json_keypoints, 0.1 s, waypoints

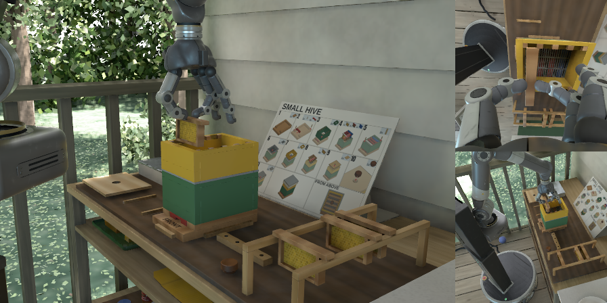R 445 -207 278, 0 0 -100, 81 -58 0, 12, tips 0 -19 158, 30 94 176, 0 16 160, -30 95 177. Base. Camera -542 -611 445, 93 30 -23, 30 -95 0
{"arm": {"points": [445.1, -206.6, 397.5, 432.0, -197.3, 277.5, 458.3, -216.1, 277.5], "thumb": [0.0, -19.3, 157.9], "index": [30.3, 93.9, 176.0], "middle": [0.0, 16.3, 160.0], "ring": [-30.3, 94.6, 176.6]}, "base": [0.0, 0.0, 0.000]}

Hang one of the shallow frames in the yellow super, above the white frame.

{"arm": {"points": [445.2, -206.7, 374.3, 437.2, -200.9, 254.3, 453.4, -212.5, 254.3], "thumb": [0.0, -13.8, 154.2], "index": [30.3, 94.0, 176.0], "middle": [0.0, 4.8, 153.8], "ring": [-30.3, 94.5, 176.7]}, "base": [0.2, 0.0, 0.000]}
